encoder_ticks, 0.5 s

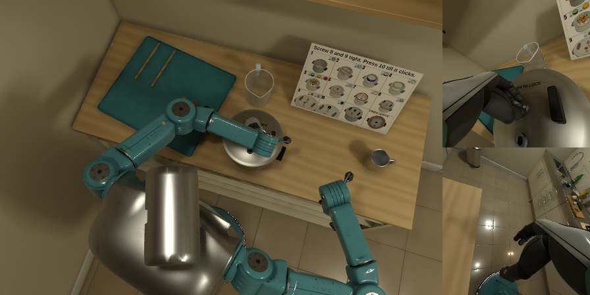R joints 57 75 -52 127 78 -115 163, 330 -382 237, 14 27 -95, -41 -86 -30, 66, tips 15 7 124, 21 88 125, 4 88 125. L joints 81 -7 -91 77 51 -113 131, 462 -22 187, 0 0 -100, -61 -79 0, 15, tips 15 -31 124, 23 -61 125, 6 -61 125. Torso joints 418. Base. Camera 60 -190 1395, 23 19 -95, 51 -86 -5
2691,2907,1455,3498,2939,734,3899,66,15,7,124,21,88,125,4,88,125,2964,1972,1008,2919,2627,760,3538,15,15,-31,124,23,-61,125,6,-61,125,418,0,0,2048

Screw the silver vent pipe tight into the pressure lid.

2690,2907,1454,3497,2937,736,3898,66,14,6,124,21,87,125,4,88,125,3017,2140,935,3175,2553,1028,3205,0,15,-44,120,23,-56,123,6,-54,122,419,0,0,2048
